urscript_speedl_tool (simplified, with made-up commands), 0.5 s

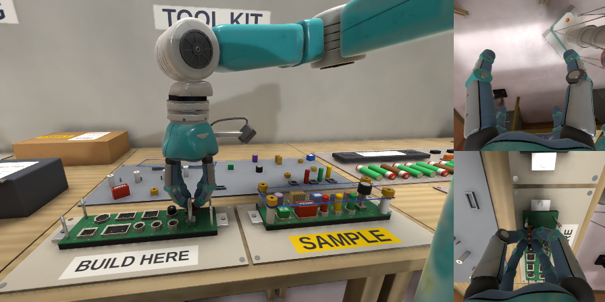R -57 165 278, -2 100 2, -62 0 -79, 12, tips 0 -13 123, 13 0 123, 0 13 123, -13 0 123. L -446 -90 -215, 0 100 0, 70 0 72, 126, tips 0 73 123, 73 0 123, 0 -73 123, -73 0 123. Base. Head -46 17. Camera 1058, 0 29 96, 100 0 0

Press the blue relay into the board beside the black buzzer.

right: speedl(in_tool([0.008, -0.055, -0.074, 0.00, 0.00, 0.05]), a=5)
right: rq_move(229)
right: set_thumb([0.000, 0.000, 0.000])
right: set_index([0.000, 0.000, 0.000])
right: set_middle([0.000, 0.000, 0.000])
right: set_ring([0.000, 0.000, 0.000])
left: speedl(in_tool([0.000, 0.000, 0.000, 0.00, 0.00, 0.00]), a=5)
left: rq_move(0)
left: set_thumb([0.000, 0.000, 0.000])
left: set_index([0.000, 0.000, 0.000])
left: set_middle([0.000, 0.000, 0.000])
left: set_ring([0.000, 0.000, 0.000])
set_base([0.000, 0.000, 0.000])
set_head([0.00, 0.00])
